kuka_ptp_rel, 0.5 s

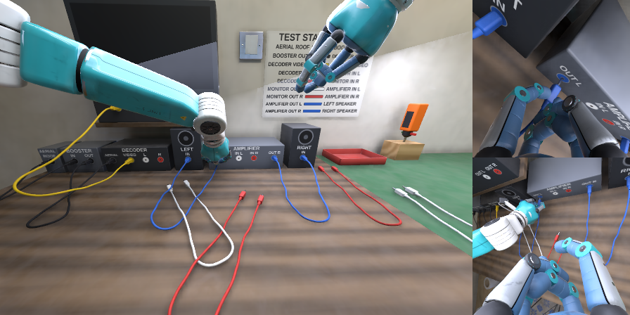R joints 94 69 -75 120 -97 52 36, 488 -128 1083, 48 45 -76, -55 -52 -66, 0, tips 0 17 96, 15 0 123, 0 -16 69, -15 0 123. L joints 86 22 -93 67 -131 58 86, 655 63 870, 67 3 -75, 74 4 67, 0, tips 0 -17 96, 10 0 121, 0 17 69, -10 0 121. Torso joints 427. Base. Head 0 20. Camera 170 0 1060, 94 0 -35, 0 -100 0

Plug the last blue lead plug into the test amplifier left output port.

R: PTP_REL {A1 -0.03, A2 -0.08, A3 -0.03, A4 -0.15, A5 0.04, A6 -0.02, A7 -0.10}
L: PTP_REL {A1 -0.26, A2 -1.33, A3 0.38, A4 -4.41, A5 1.31, A6 -1.80, A7 -2.99}
